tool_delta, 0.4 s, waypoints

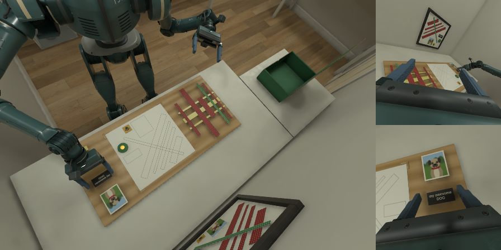R -249 747 36, 35 81 -47, -80 0 -60, 88. L 168 562 547, -7 7 -100, -97 -26 5, 110. Base. Camera 802, 14 93 35, 99 -15 0

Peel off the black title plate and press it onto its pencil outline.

R497500504500500500500 L500500500 B500500500
